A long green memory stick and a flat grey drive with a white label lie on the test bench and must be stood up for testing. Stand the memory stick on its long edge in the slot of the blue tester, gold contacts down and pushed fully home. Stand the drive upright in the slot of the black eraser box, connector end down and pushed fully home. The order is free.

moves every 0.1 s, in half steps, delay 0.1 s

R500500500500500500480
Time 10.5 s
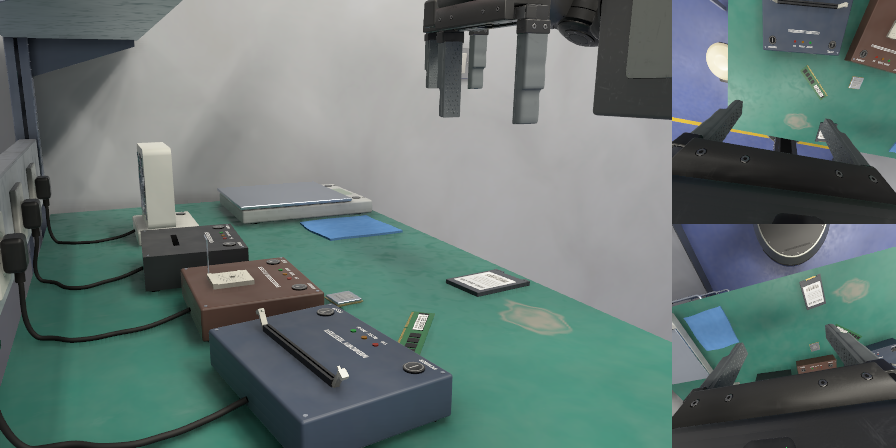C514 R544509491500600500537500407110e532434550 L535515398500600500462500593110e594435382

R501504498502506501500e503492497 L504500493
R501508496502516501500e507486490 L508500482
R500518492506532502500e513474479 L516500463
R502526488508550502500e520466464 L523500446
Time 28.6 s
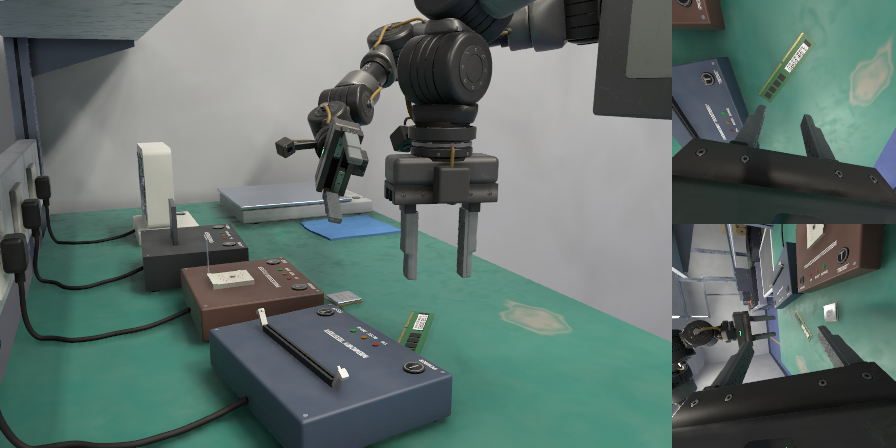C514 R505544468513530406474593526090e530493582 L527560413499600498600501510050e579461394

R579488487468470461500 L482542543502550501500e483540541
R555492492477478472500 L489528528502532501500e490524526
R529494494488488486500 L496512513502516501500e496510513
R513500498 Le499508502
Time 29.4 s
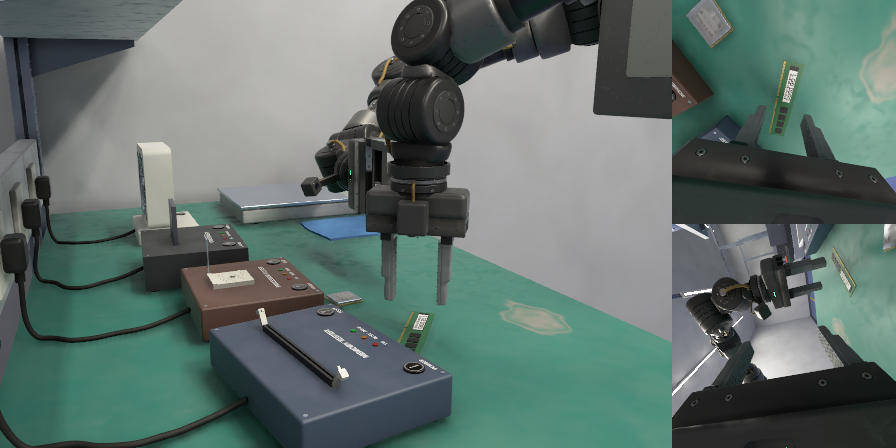C514 R522542465538501408499600500090e533507578 L523569422500600500596500473050e575470402

L500500500
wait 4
L502510501
L502520501
L500534500
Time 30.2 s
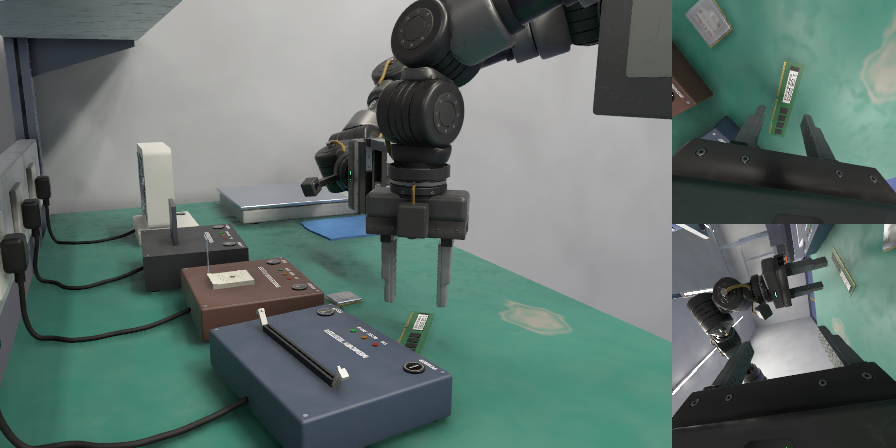C514 R522542465538501408499600500090e533507578 L523570422500600500596500473050e575470402

L498540499e499542504
L500538500
L502530501
L500520500498502499500
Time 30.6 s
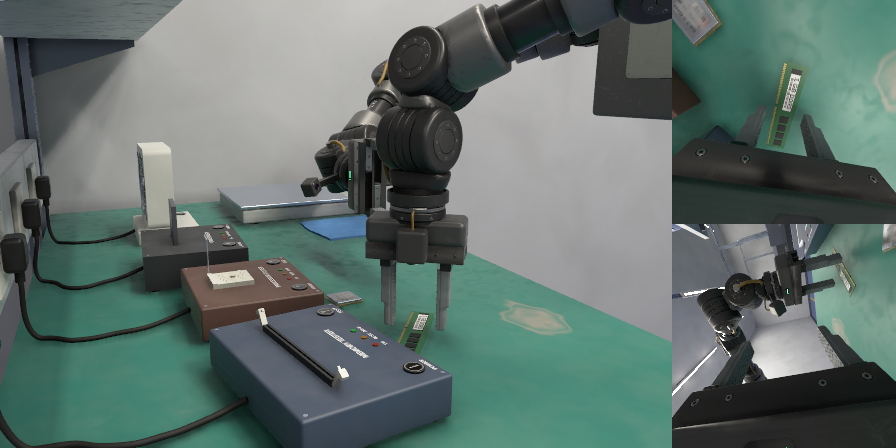C514 R522542465538501408499600500090e532507578 L523577422500600501596500473050e575477403

L500512500
hold
hold
hold
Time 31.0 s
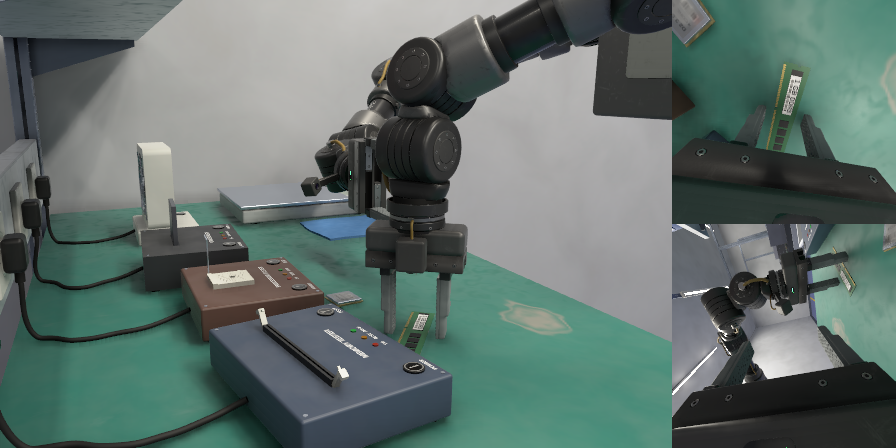C514 R522542465538501408499600500090e532507578 L523579422500600500596500472050e574479405

L500502500500500500473
hold
hold
L502502501500500500500
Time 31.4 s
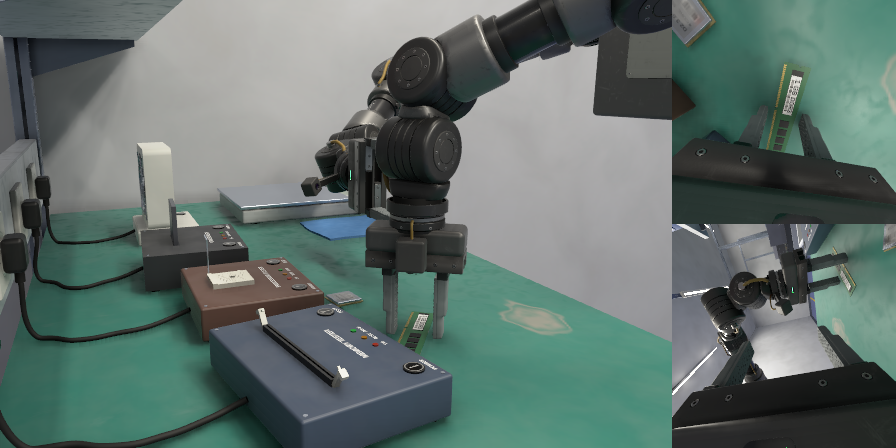C514 R522542465538501408499600500090e532507578 L523579422500600500596500472037e574479405

hold
hold
L502502501500500500491
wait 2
R500500500498500499460 L500490500
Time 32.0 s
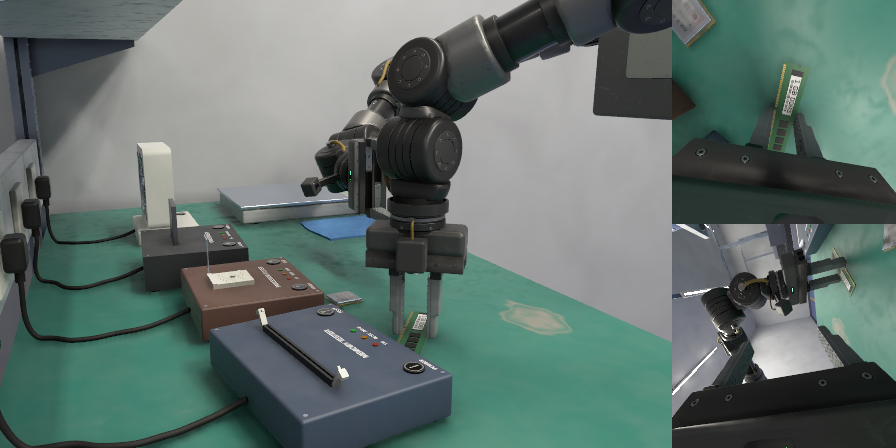C514 R522542465538501408499600500090e532507578 L523579422500600500596500472029e575479404

R500500500498500499460 L502478501
R500500500500500500460 L501458498500504500500
L506446495500510500500
R503498499500500500460 L511444493500524500500
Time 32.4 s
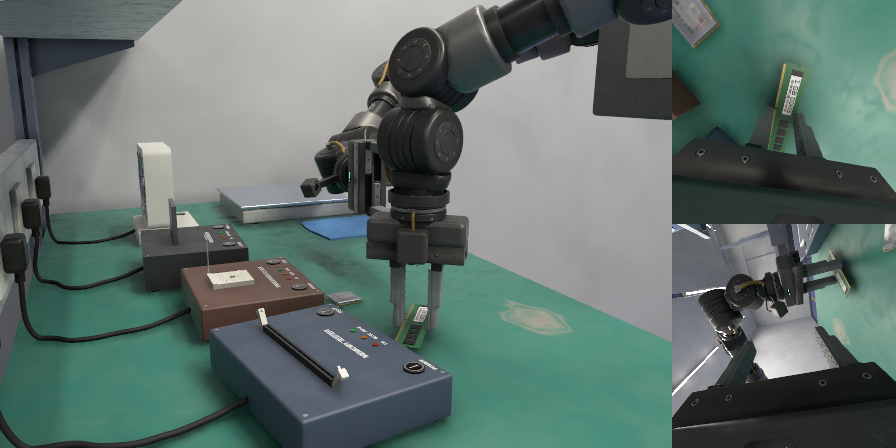C514 R522542465538500408500600500076e533508578 L523576422500600500596500471029e575476403

R503500499500500500469 L519450487501542498500
L524458482501558498500
R500500500 L527464479501566498500
L529468480501568498500
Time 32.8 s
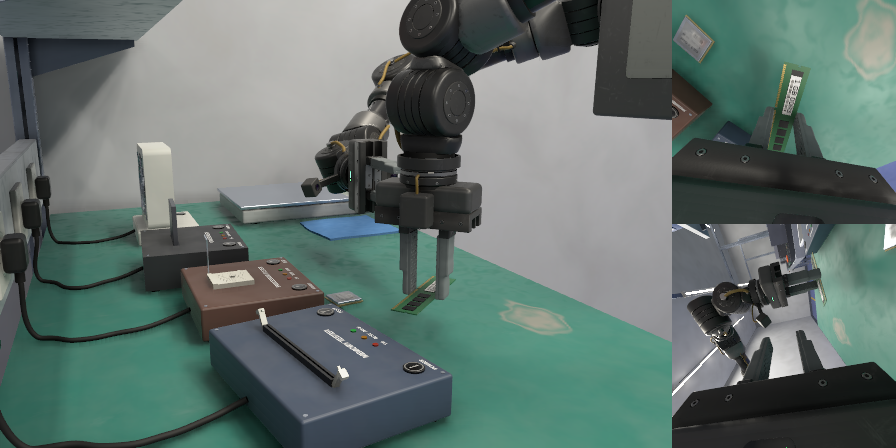C514 R522542465538500408500600500030e533508578 L526566420500600500585500448029e577467398

L529470480501570498500e518462470
L527470481501572498500e517466474
L527470479501572498500e518474470
L525472481501572496500e516476476
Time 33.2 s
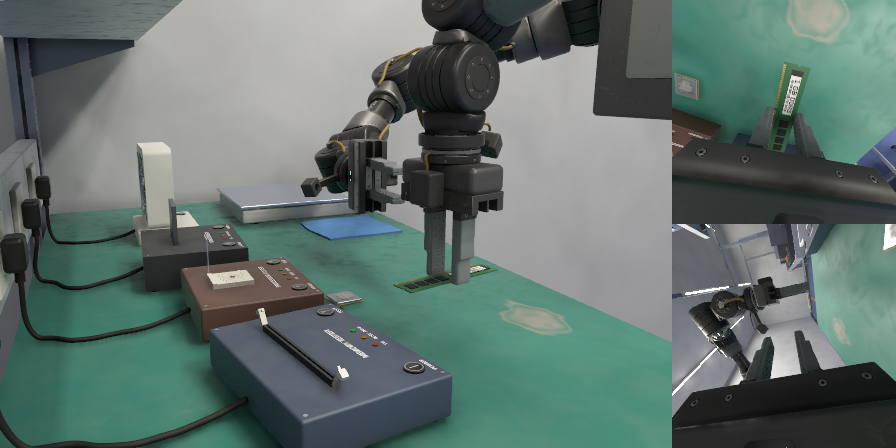C514 R522542465538500408500600500030e533508578 L532560416501600500552499414029e580459392

L525474481501572498500e517470478
L525474481501572498500e518476476
R501500496 L525474481501572498500e518478474
R507500483 L524474482503572499500
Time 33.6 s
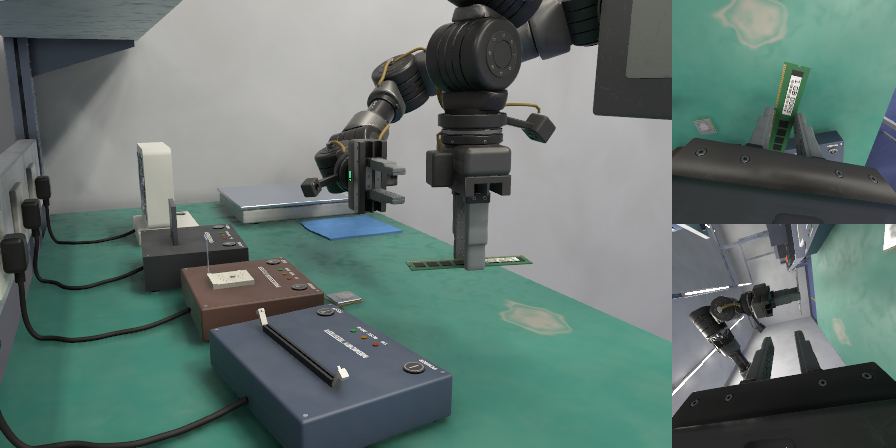C514 R522542465538500408500600500030e533508578 L537554412502600499505499400029e583453387

R515500467 L523476480503570499500e520478475
R524500443 L523478480502570501500e520482475
R533498420 L523476480502570501500
R537498407 L521476479502568501500e522478476
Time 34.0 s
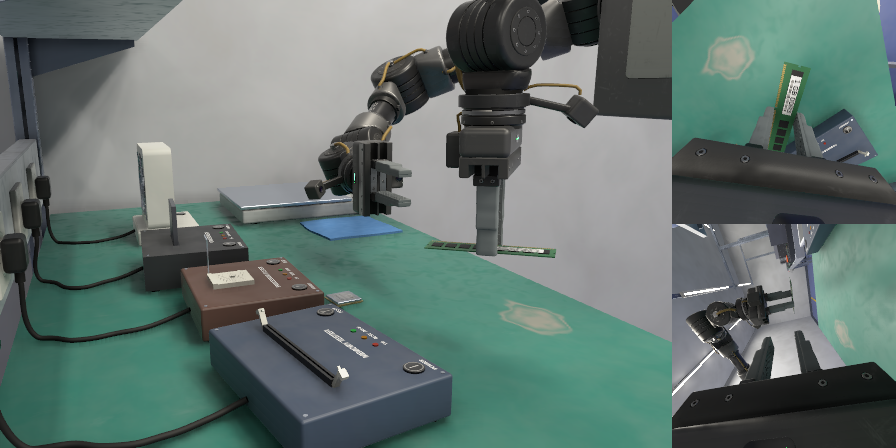C514 R524542459538500408500600500030e532509574 L541549409502600499457500410029e588449382

R541500404 L522476477502568501500e524484472
R541502404 L521478479502566501500e525482474
R540500406500498500500 L519480479501562503500
R539500408 L516484484499548502500
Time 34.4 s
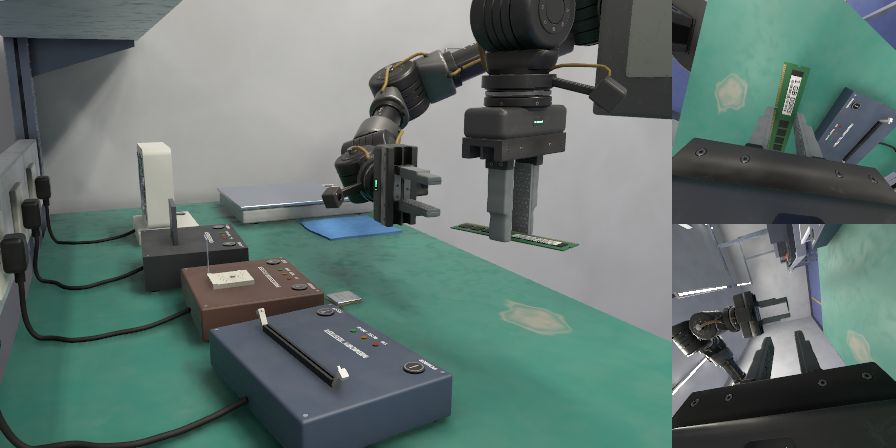C514 R532542440539500408499600500030e530512560 L546545404501600500421501439029e592445377

R535500415 L511488491500534500500e512494487
R527500433
R518500455 L503498499500506500500
R509500478
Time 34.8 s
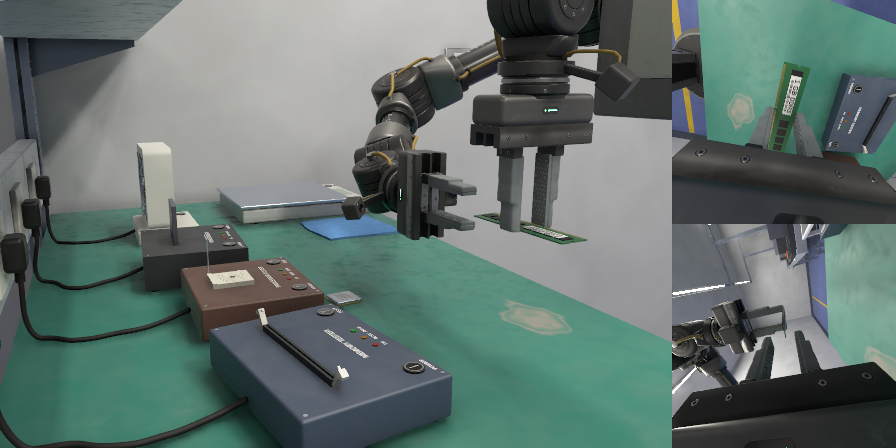C514 R539542423540500408500600500030e531515545 L548542402500600500408500461029e595443375

hold
hold
hold
hold
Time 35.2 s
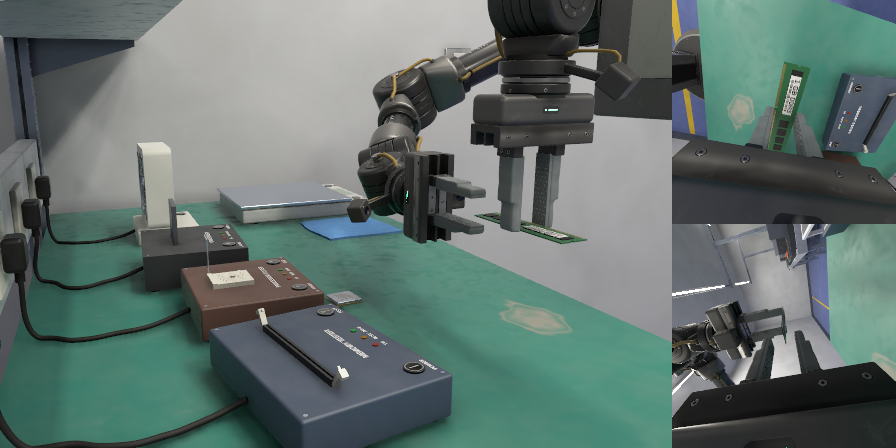C514 R540542421539500408499600500030e531515543 L548542402500600500408500461029e595443374

R504500493
R507500483
R513500471e501496469
R516500463e504500466
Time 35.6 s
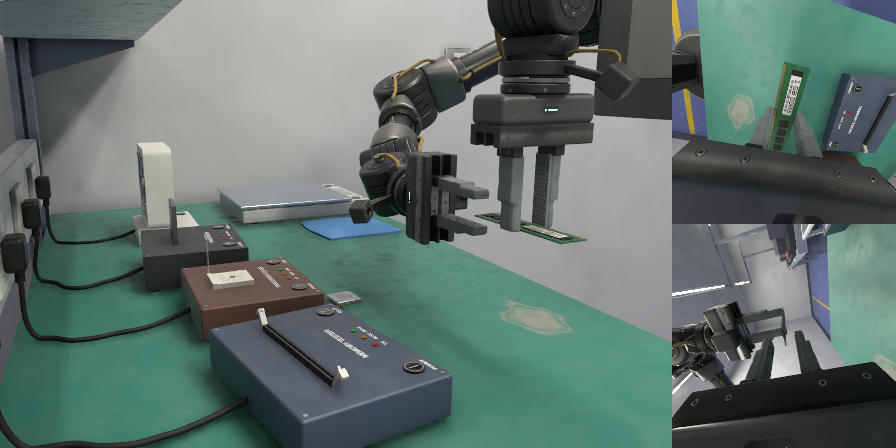C514 R541542419539500408500600500030e531516542 L548542402500600500408500461029e595443374

R515498465e505500470
R510500476
R506500487
hold
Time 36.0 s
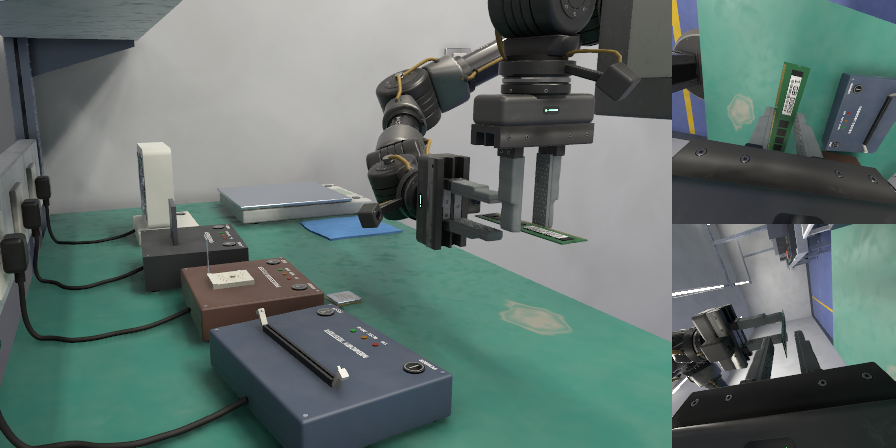C514 R543542412539500408499600500030e532515536 L548542402500600500408500461029e595443374

hold
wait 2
R500500500500500500470
hold
hold
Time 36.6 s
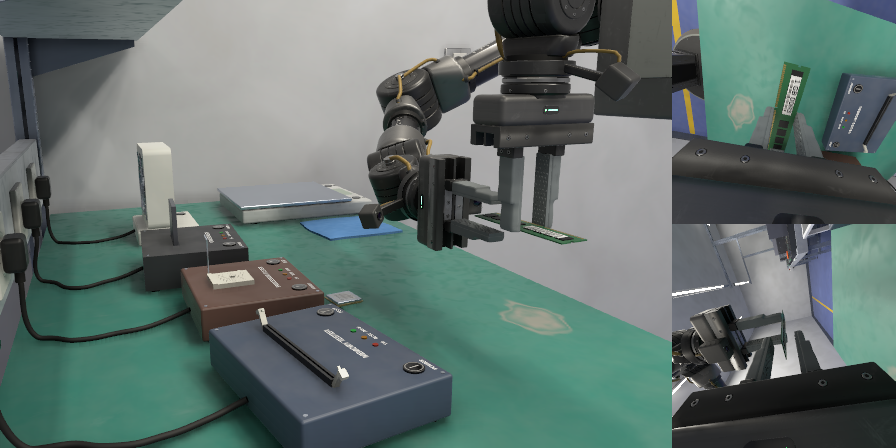C514 R543542412539500408499600500030e532516535 L548542402500600500408500461029e595443374

hold
hold
hold
hold
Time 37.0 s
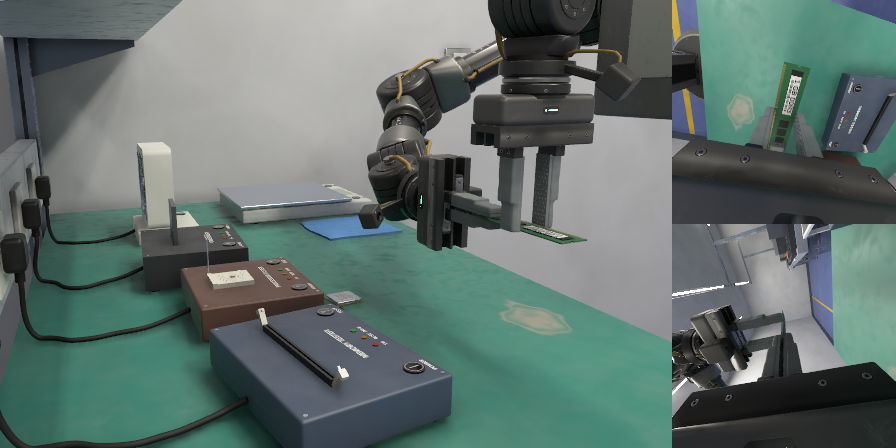C514 R543542412539500408500600500002e532516535 L548542402500600500408500461029e595443374

hold
L500500500501500498516
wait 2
L500500500500500500500
hold
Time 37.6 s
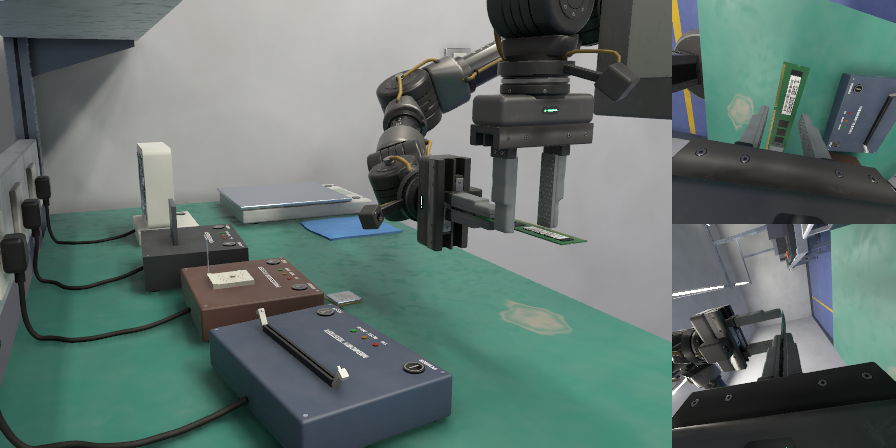C514 R543542412539500408500600500002e532516535 L548542402500600500408500461045e595443375

hold
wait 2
R500498500498500506500 L502498501504500501500
R500498500493500515500 L500498500509500505500
R502500501485500535500 L500496500522500509500
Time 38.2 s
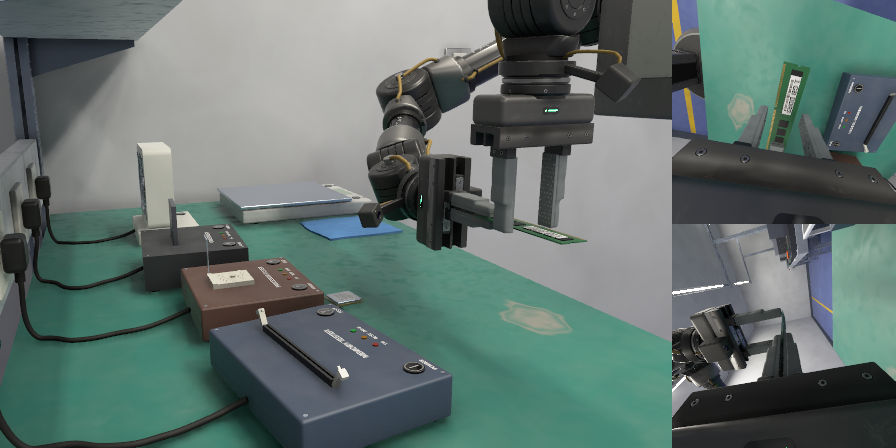C514 R543542412539500408497600499002e532515535 L548542402499600502408500461045e595443374

R502500501475500559500 L501496498535500515500
R501498498467500578500 L503494499547500519500
R501498498462500587500 L503494499552500522500
R501500498459500592500 L501492498546500521500
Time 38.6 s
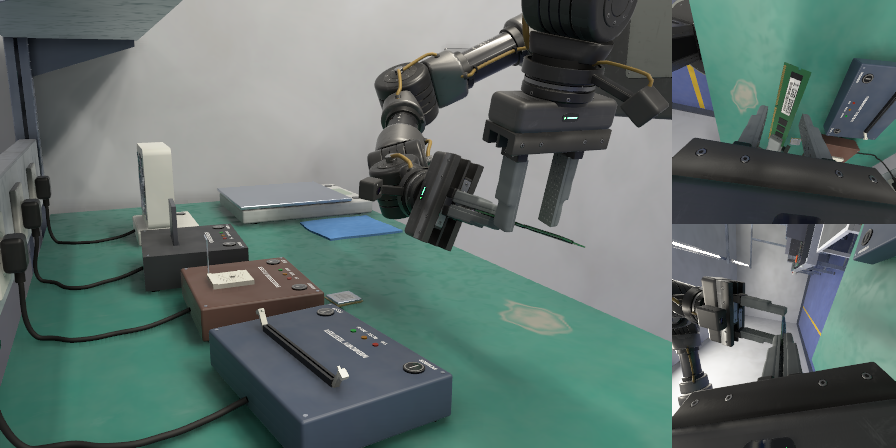C514 R543542412539500408457588482002e531513534 L548542402489596526408500461045e605448361

R500500500458500594500 L501494498533500515500
R499500502460500594500e493474481 L499494502520500508500
R499498504461500591500
R499500502465500577500
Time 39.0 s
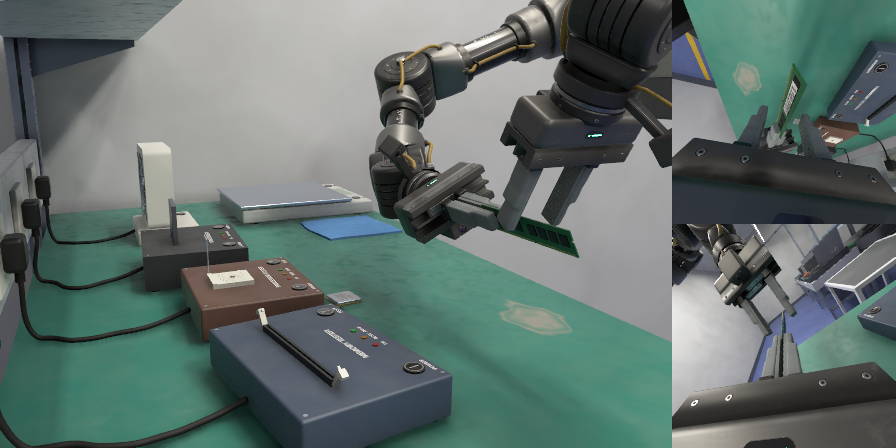C514 R543542412539501408415537464002e530509531 L548540402481587545408500461045e616456350

R500500500474500555500
R500500500485500533500
hold
R502500501499500504500 L500500500
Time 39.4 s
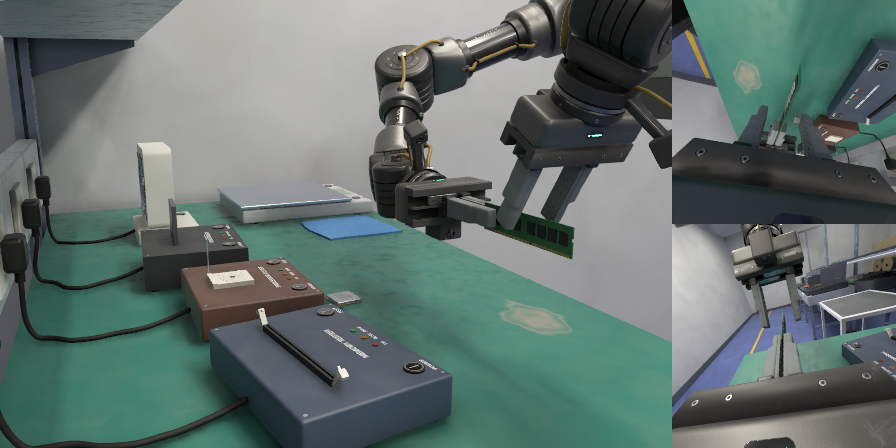C514 R543542412539500408408500461002e530506529 L548540402481587545408500461045e617456350

hold
hold
L500500500500500500460
L500500500500500500460
L500500500500500500460
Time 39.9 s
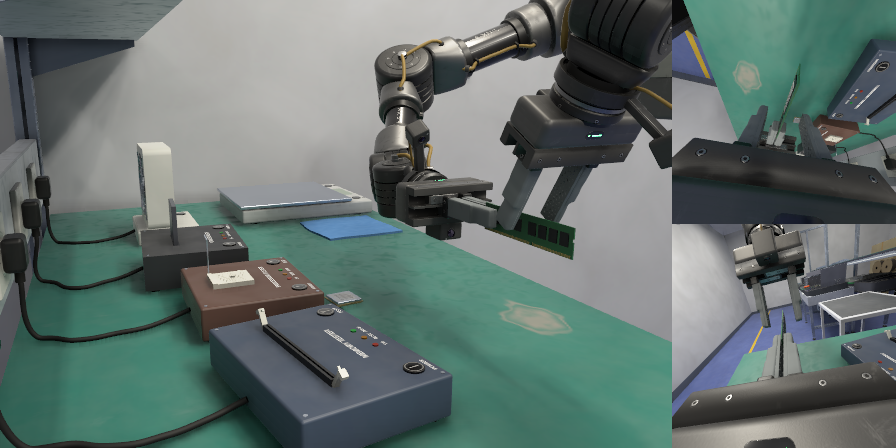C514 R543542412539500408408500461002e530506529 L548540402481587545408500461045e617456350

L500500500500500500468
hold
hold
hold
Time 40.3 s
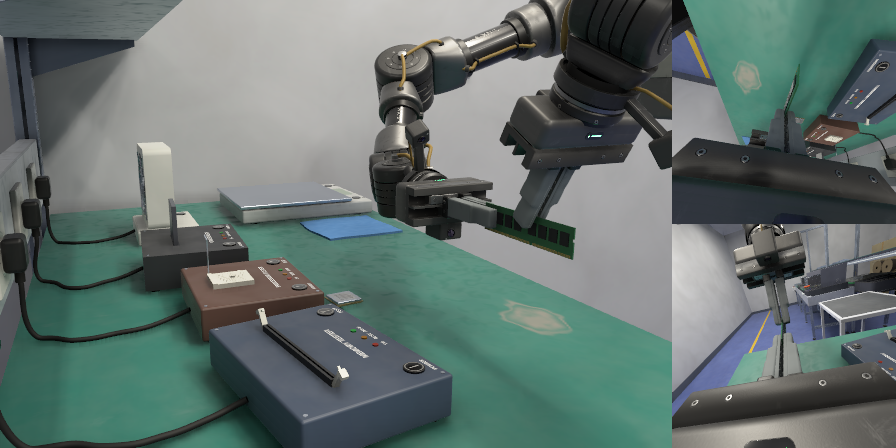C514 R543542412539500408408500461002e530506529 L548541402481587545408500461003e617456350

hold
hold
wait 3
R500500500500500500528
hold
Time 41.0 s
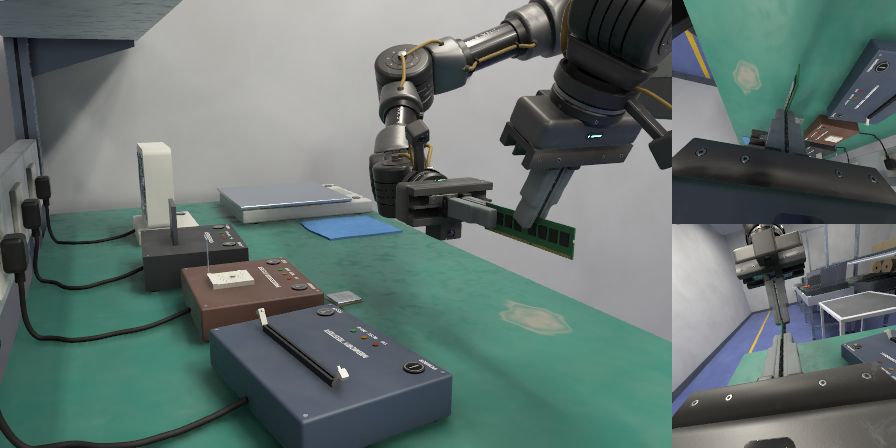C514 R543542412539500408408500461002e530506529 L548541402481587545408500461002e617456350

hold
hold
hold
hold
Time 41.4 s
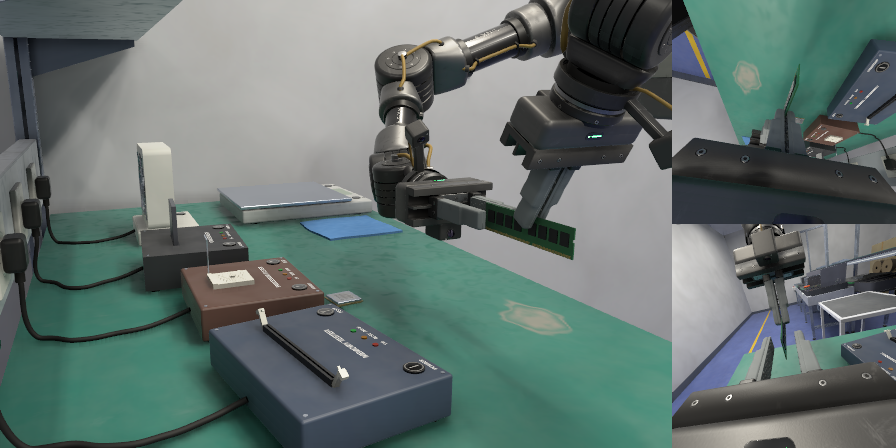C514 R543542412539500408408500461030e530506529 L548541402481587545408500461002e617456350

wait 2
R498498506 L503500499
R494498513 L505500491
R487500527 L504500480501498503500
R481500548 L497504470501496503500
R473500567e486484552 L477512468501494503500
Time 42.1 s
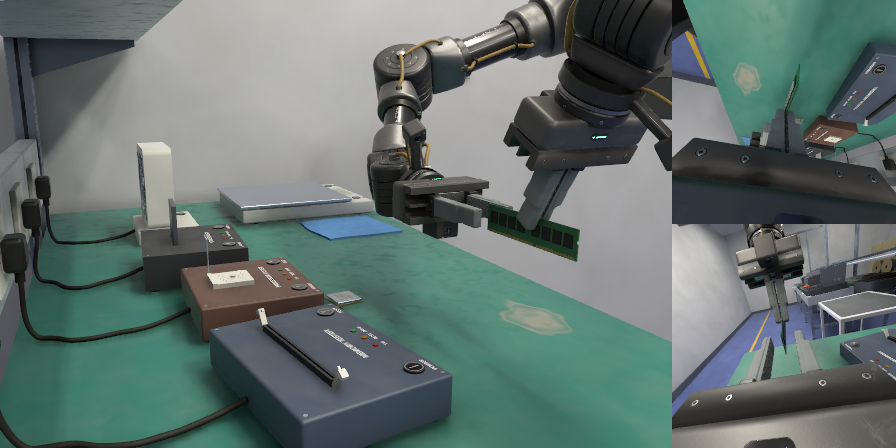C514 R542542415539500408408500461030e529505531 L548541400480587545408500461002e618457349

R465500579 L446518477501488504500
R464500583 L423524486500486506500
R464500581 L409526490500484506500
R470500568 L407524488500486506500
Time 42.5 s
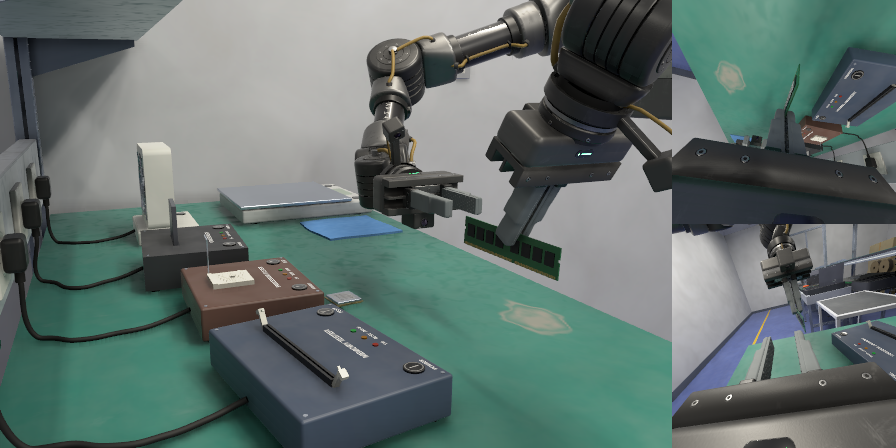C514 R536542429539500408408500461030e526503543 L540544395475586545411498455002e615460350

R481500548 L408524486498488506500
R490498526 L407524481494490506500
R496500511 L404524478491494508500
L402526480488496513500
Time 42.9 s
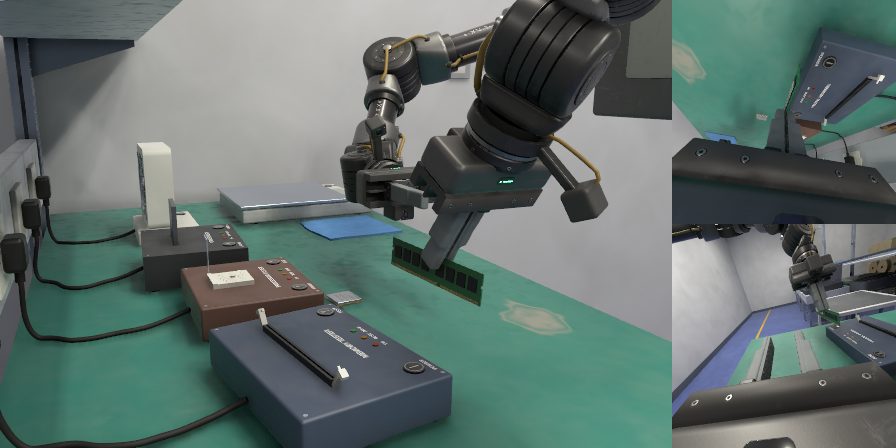C514 R532542440539500408408500461030e526501552 L521549392469586542415495448002e603466358

L401528482486500517500
L412526485486502519500
L434518490487502515500
L460510494491502510500
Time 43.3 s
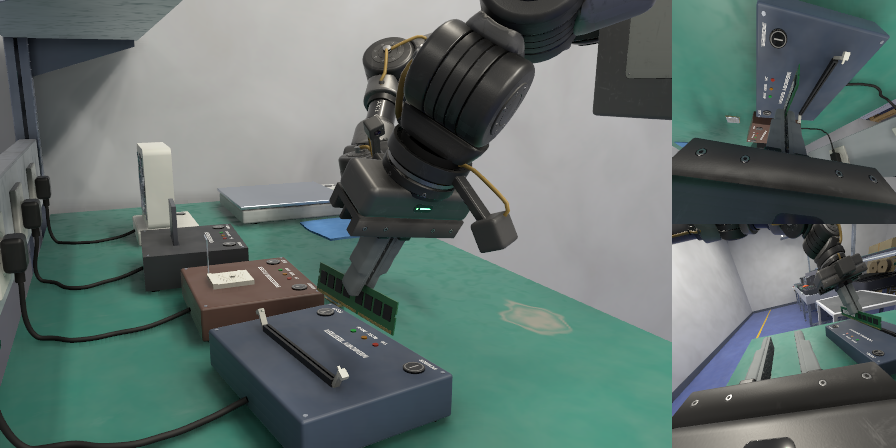C514 R531542440539500408408500461030e526501552 L503554389461585535416483448002e591473370

L482504497
hold
L500500500499500502500
hold
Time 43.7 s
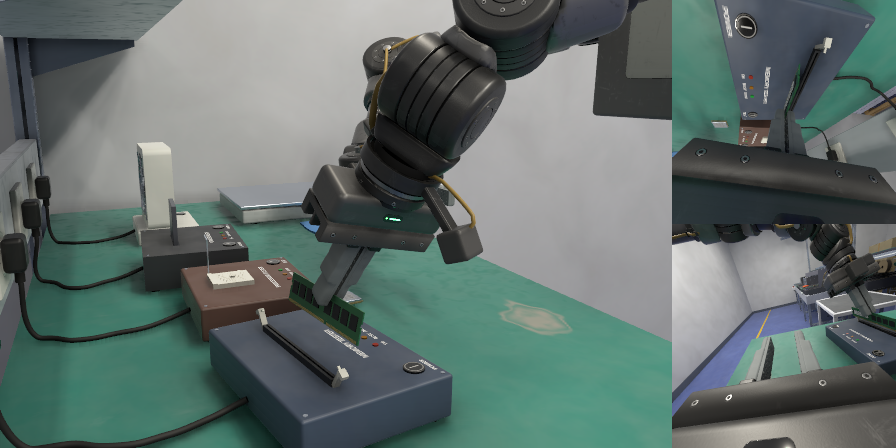C514 R532542440539500408408500461030e526501552 L497556388458585532416477450002e588475374

hold
hold
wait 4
L496502499
L489506495
